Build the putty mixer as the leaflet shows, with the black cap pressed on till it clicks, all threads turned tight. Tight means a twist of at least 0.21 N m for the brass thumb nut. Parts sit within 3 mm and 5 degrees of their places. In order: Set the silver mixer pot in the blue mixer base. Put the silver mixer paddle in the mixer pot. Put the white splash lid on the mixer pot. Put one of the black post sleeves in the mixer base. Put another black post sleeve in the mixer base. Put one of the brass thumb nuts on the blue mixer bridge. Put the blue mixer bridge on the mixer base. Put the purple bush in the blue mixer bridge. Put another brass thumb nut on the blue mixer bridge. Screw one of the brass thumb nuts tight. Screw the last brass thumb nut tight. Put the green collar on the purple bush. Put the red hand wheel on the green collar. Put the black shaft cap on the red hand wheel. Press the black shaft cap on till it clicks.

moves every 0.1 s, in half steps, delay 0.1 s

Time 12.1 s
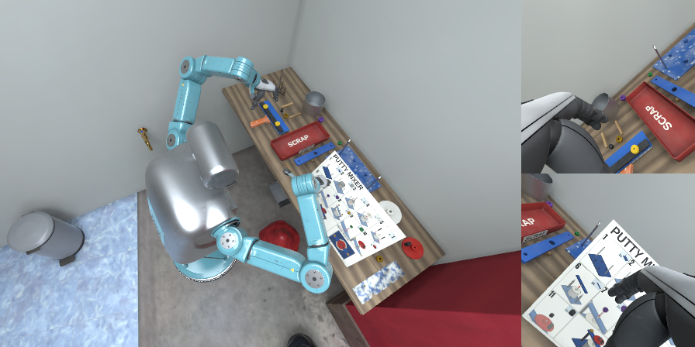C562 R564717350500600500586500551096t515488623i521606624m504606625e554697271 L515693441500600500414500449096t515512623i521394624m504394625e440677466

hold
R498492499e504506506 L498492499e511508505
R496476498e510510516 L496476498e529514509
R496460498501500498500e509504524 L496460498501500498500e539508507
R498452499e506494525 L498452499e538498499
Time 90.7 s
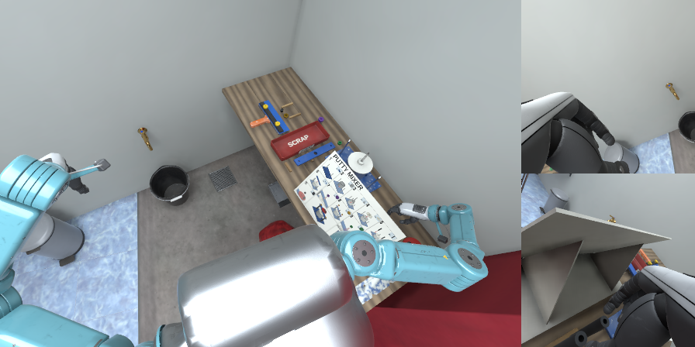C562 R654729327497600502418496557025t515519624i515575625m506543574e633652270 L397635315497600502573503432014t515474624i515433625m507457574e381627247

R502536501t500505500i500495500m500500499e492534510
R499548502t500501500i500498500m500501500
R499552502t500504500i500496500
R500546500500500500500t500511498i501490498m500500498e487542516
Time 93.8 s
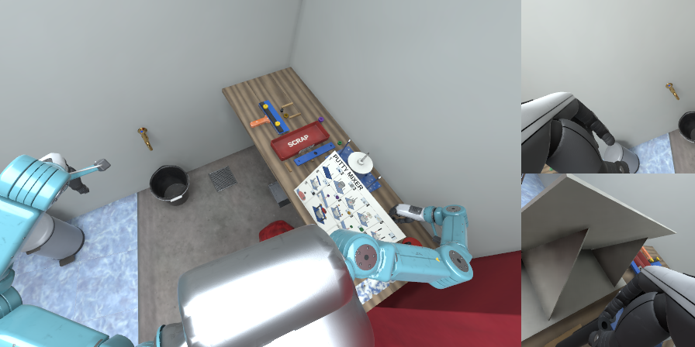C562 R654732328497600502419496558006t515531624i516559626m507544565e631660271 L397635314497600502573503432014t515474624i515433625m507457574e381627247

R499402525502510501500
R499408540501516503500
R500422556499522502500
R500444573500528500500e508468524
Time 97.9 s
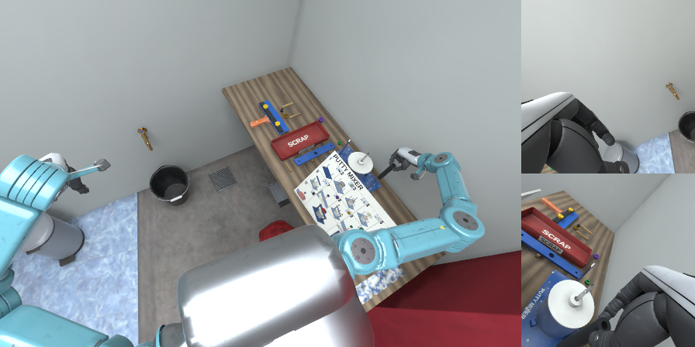C562 R653710378499600504474496596006t515531624i516559626m507544564e632644293 L397635314497600502573503432014t515474624i515433625m507457574e381626247

R500568500
R500572500
R501568498e486552514
R502552501e481578499
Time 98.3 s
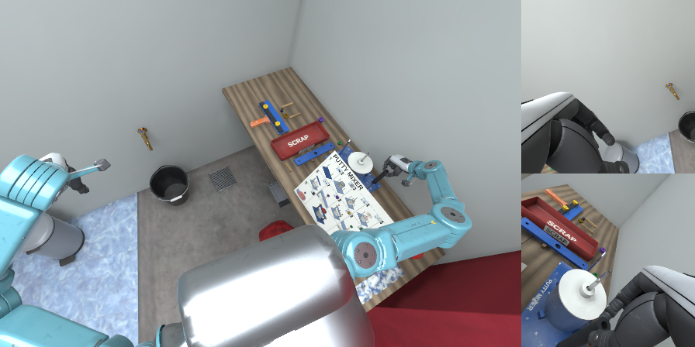C562 R653725378499600504474496597006t516531625i516559626m507545563e631649297 L397635315497600502573503432014t515474624i515433625m507457574e381626247

R500544500e478580496
R498538499e478562502
R498534499e480546507
R500534500e479542511
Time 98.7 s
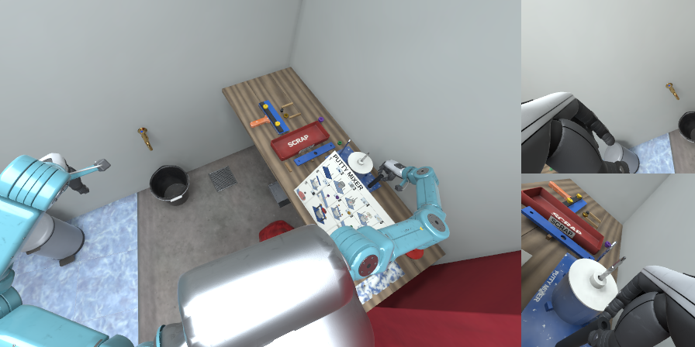C562 R653734378499600504474496596006t516531625i516559626m507545563e627664297 L397635314497600502573503432014t515474624i515433625m507457574e381626247

R500536500500502500500e477542515
R499530502
hold
R500504500
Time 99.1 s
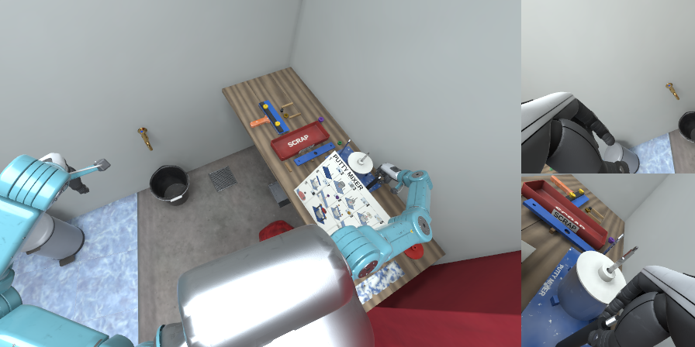C562 R653741378499600504475496597006t516531625i516559626m507545563e622672300 L397635315497600502573503432014t515474624i515433625m507457574e381627247

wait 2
Rt500509498i501492498
Rt500499500i500499500
Ri500501500
Rt500498500i500501500
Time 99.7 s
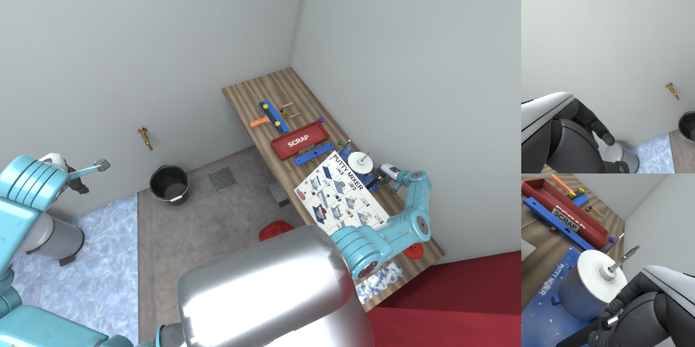C562 R653742378499600504475496597008t516530625i515560626m507545563e622672300 L397635314497600502573503432014t515474624i515433625m507457574e381627247

Ri500502500
R500500500t500498500i499503500
Rt500492500i499510499m500498503
Rt500488500i500514499m500499504
